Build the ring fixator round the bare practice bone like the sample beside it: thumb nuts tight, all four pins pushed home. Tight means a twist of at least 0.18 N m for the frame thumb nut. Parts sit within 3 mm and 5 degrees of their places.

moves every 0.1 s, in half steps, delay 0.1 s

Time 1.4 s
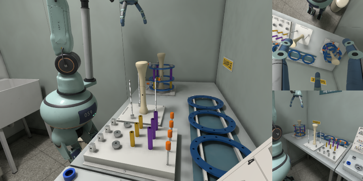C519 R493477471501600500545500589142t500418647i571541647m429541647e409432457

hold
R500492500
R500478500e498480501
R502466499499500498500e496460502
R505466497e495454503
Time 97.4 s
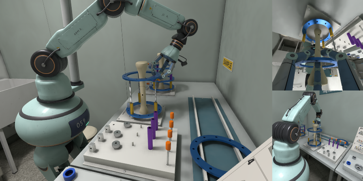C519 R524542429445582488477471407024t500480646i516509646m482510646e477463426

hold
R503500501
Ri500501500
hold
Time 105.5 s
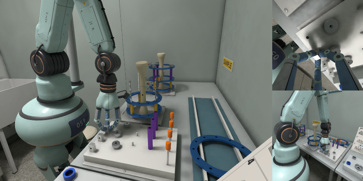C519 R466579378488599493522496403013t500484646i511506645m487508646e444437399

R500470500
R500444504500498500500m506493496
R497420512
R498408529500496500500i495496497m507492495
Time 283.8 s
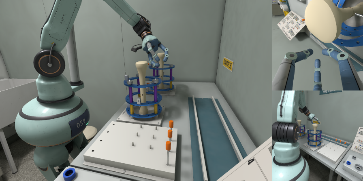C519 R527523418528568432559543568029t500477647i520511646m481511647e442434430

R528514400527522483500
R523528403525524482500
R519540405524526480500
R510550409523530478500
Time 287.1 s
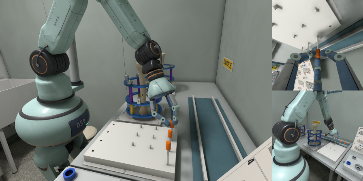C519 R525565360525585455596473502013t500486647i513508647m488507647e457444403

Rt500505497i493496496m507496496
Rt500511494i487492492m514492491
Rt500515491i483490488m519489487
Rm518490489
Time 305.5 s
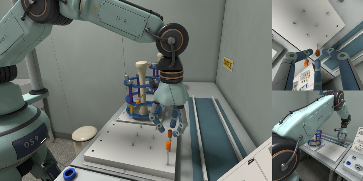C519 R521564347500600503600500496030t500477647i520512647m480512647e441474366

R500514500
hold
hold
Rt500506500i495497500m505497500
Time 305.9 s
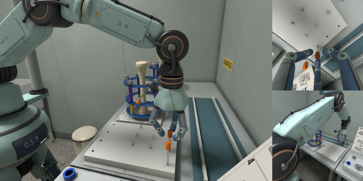C519 R521566347500600503600500496030t500477647i520512647m480512647e441475366

Rt500504499i497498499m503498499
Rt500506497i492495496m508495496
Rt500505500i496498500m504497500
Rt500502501i498499501m502499501
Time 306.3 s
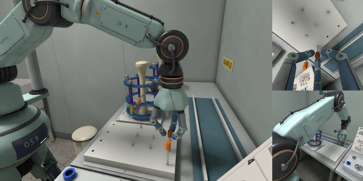C519 R521566347500600503600500496016t500484645i514508645m486508645e441475366

Rt500501502i499500502m501500502
Rt500504501i497498501m503498501
Ri496498500m504498500
Rt500504498i495497498m505497498
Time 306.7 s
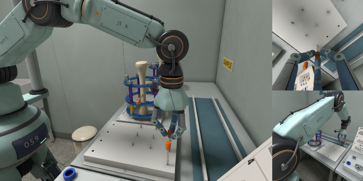C519 R521566347500600503600500496011t500487647i512507647m488507647e441475366

Rt500508495i489493493m512493493
Rt500513492i484490489m517490489
Ri484491489
Rt500513493i483491489m517490489
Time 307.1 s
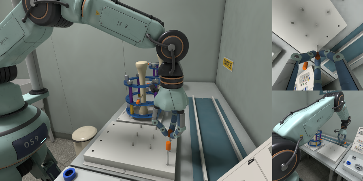C519 R521566347500600503600500496008t500488646i511506646m489506646e441475366

hold
Rt500513493
R500498500
R500486500
R500472500
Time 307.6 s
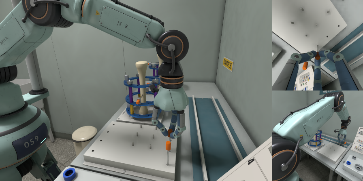C519 R521566347500600503600500496008t500488646i510506645m489506646e441474366

R498462501
R496462500
R492468502
R490478502
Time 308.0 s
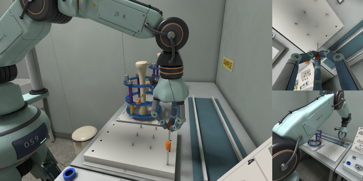C519 R520558347500600503600500496008t500488646i510506645m489506646e439470367

R493488503
hold
hold
hold
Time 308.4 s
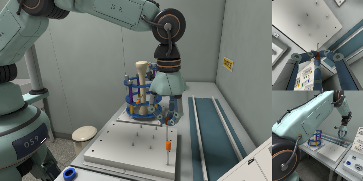C519 R519556347500600503600500496008t500488646i510506645m489506646e438469367

R488494503498494505500
R474486510496486511500
R455476521492474521500
R439470531488464530500
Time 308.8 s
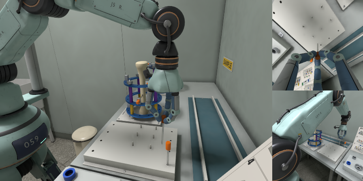C519 R513553349492600499599508507008t500488646i510506645m489506646e437466370

R432468539485456534500
R427470543486452535500
R429474547487450537500
R434478547487450537500
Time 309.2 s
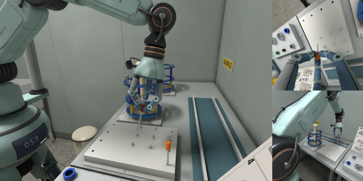C519 R497547358471594482586534537008t500488646i510506645m489506646e434460379

R436482548487448537500
R439486549487448537500
R442488550486450535500
R445494552486450535500i484490490m518490488
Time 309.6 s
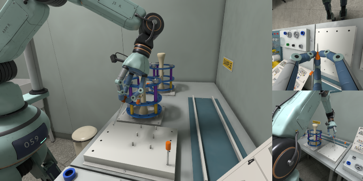C519 R485543366460583462560555558008t500488646i510506645m489506646e432456386

R448498553488450535500
R450502553488450536500
R454504553487450537500
R457508554486452535500
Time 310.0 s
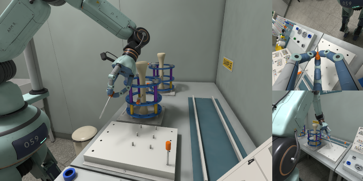C519 R473543378460565435512574566008t500488646i511506646m490506646e428453401

R461510554488452535500
R463514553488452535500
R466518554486454535500
R470520554484454536500
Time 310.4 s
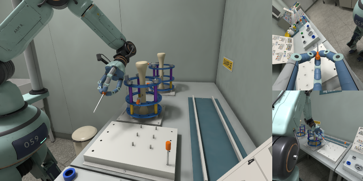C519 R465545389472548417469578555008t500488646i511506646m490506646e427455413

R474522552484454536500
R475526550484454536500
R477528549481454535500
R479528550481454535500
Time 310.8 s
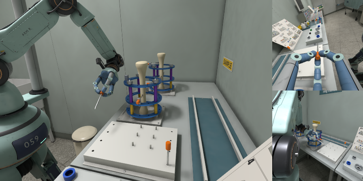C519 R460550400494531405434570527008t500488646i511506646m490506646e425461427

R483530548481454535500
R486532546480454536500
R487532544477456535500
R487532544476456533500
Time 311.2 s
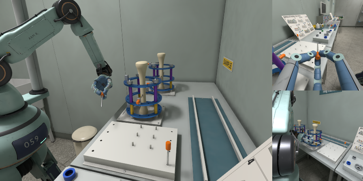C519 R457557411521516404414550490008t500488646i511506646m490506646e422468441

R491534542476456533500
R492534539473456533500
R493534537472456531500
R494536538471456532500
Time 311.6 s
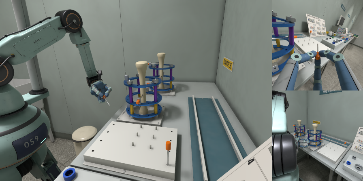C519 R456564420550506413415523453008t500488646i511506646m490506646e417476452

R495536536470456530500
R497534535467456529500m517489488
R496534533466456527500
R496536533465456525500
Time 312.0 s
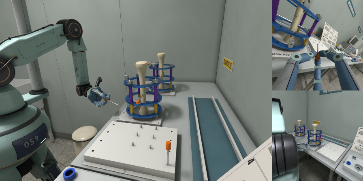C519 R456571428575500433434490426008t500488646i511506646m490506646e412485461

R496536533465456525500
R497532530466458523500
R497528526468462517500
R498524519474470515500
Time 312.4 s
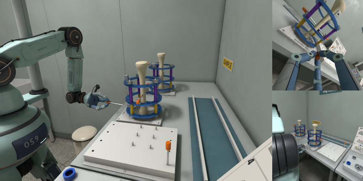C519 R456578436592500460463461416008t500488646i511506646m490506646e410493466

R497516512483478510500
R498510510489486505500
hold
hold
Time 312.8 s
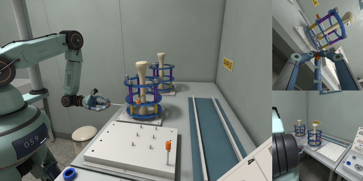C519 R455581438596501470475451417008t500488646i511506646m490506646e410496466

R502500499500500500500
hold
hold
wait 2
R505498502500498500500
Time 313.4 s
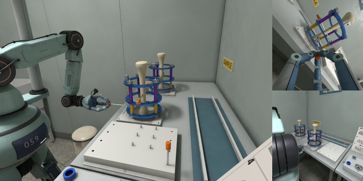C519 R455581438596501470475451417008t500488646i511506646m490506646e410496466

R511496504499498498500
R511496504
R511498504
R510498502
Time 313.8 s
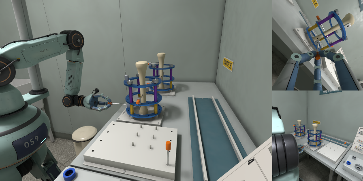C519 R458580439596500471475451417008t500488646i511506646m490506646e412495465

R510498498
R512500497
R512500497
R510500498
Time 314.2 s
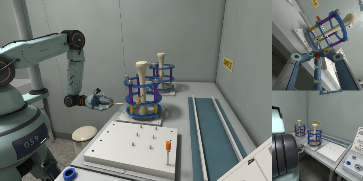C519 R460580438596500471475451417008t500488646i511506646m490506646e414495464

R510500498
R512500497
R512500497
R512500497
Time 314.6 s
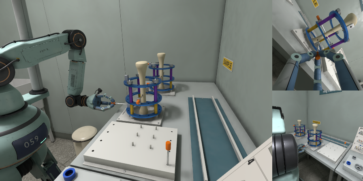C519 R463580438596500471475451417008t500488646i511506646m490506646e416495462

R510500498500498500500
R510500498
R511500495
R511500495i483491489
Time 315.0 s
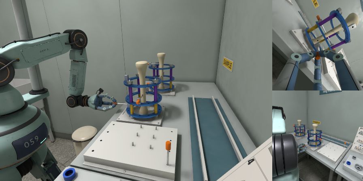C519 R465580437596500472475451416008t500488646i511506646m490506646e418495460

R510500498
R510500498
R511500495
R511500495
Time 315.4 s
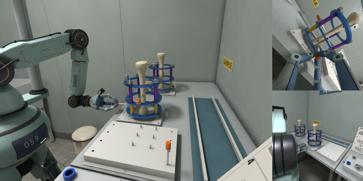C519 R467580437596500472475451416008t500488646i511506645m490506646e420495459

R510500498
R510500498
R512500497
R512500497
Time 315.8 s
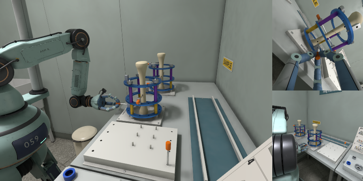C519 R470580436596500472475451416008t500488646i511506645m490506646e422495457

R510500498
R509500496
R511500495
R512500497
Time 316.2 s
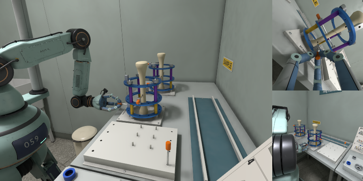C519 R472580435596500472475451416008t500488646i511506645m490506646e423494456

R512500497500498500500
R510500498
R510500498
R512500497
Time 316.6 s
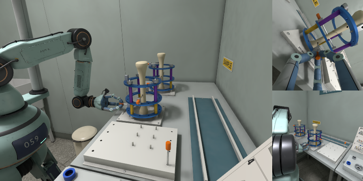C519 R474580434596500473476451416008t500488646i511506645m490506646e426494453

R512500497
R512500497
R510500498
R509500496
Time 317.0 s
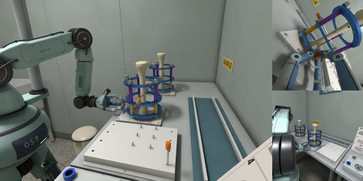C519 R477580434596500473476451416008t500488646i511506645m490506646e427494452

R511500495
R512500497
R510500498
hold
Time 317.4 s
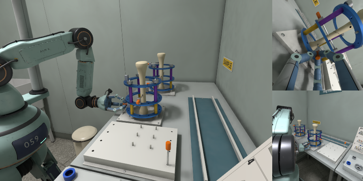C519 R479580433596500473476451416008t500488646i511506645m490506646e429494450

hold
Rt500512494i485492491m515490490
Rt500505497i493496496m507495496
Rt500499500i501500500m499500500
Rt500497500i502501500m498501500
Rt500496500i504502500m496502500
Rt500494500i506504500m494504500
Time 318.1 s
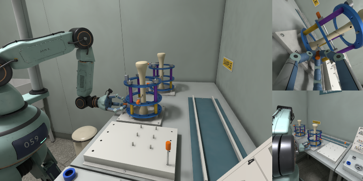C519 R479580433596500473476451416012t500486646i512507646m488507646e429494450

Rt500494500
hold
Rt500498501
R490500502i501500501
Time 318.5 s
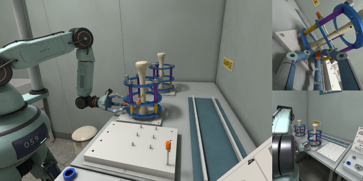C519 R479580433596500473476451416025t500479646i518510646m482510646e429494450

R477500507t500498501i502501501m498501501
R469500510502500499500t500498500
R472498511504500500500
R477492513517502503500m499501500
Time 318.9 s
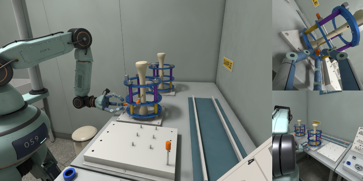C519 R474580435596500473476452415029t500477647i519511647m481511647e425494454

R484486517533502504500
R485476520547504506500
R486468522557506508500
R485460516562510509500
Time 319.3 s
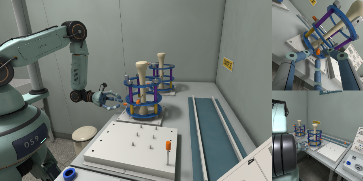C519 R471576438596511473476476406030t500477647i520511647m480512647e420486455

R486458507562512509500
R490458498562514509500
R496458486560518509500
R500460476560520509500
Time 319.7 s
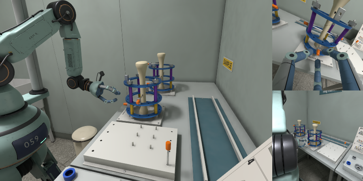C519 R468567439591533474465524409030t500477647i520511647m480512647e411460444

R503462470560522509500
R506466466558526510500
R509470463555528509500
R509472458555532509500
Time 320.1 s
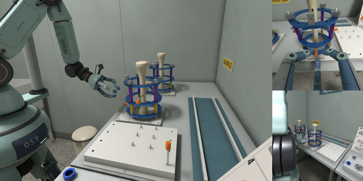C519 R469560431583551476448556435030t500477647i520511647m480512647e406444426

R511474457553534510500
R512476455552536511500
R514480454552536511500
R516480455549538510500
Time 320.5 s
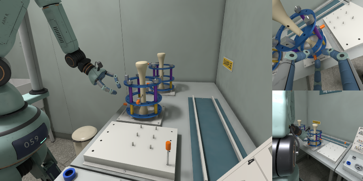C519 R471556423574564479433568471030t500477647i520511647m480512647e401437413

R515480453547542511500
R516482450545546512500
R518484449543546511500
R518488449541546512500
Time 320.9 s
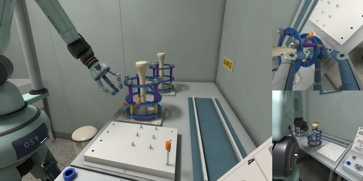C519 R474552411560578483426562525030t500477647i520511647m480512647e394431398

R519488447539550512500
R520486449536550512500
R519488451532548511500
R520490449532550511500
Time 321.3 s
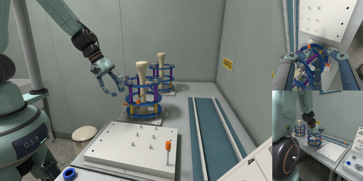C519 R478549400547587486438544565030t500477647i520511647m480512647e393430392

R521492446530552512500
R524494442528554513500
R524494442527556514500
R525494442526558512500
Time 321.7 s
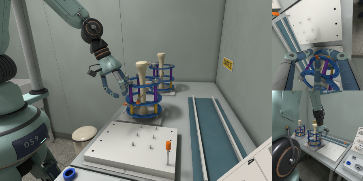C519 R482548389535593490463524590030t500477647i520511647m480512647e396431389

R526496439523558511500
R527498436519560513500
R531498434518560514500
R533500434517560512500
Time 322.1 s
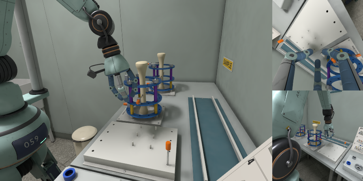C519 R489547373520598494510504599030t500477647i520511647m480512647e406435383

R534504431515562513500
R536506430512562512500
R539508428510562511500
R543512427509562509500
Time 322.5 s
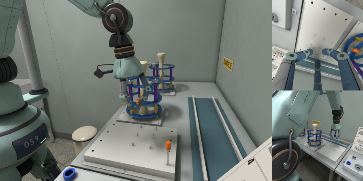C519 R497548358509600497554497584030t500477647i520511647m480512647e417443376

R546516425506562508500
R551522425504562509500
R554530428503562507500
R554536437502558504500
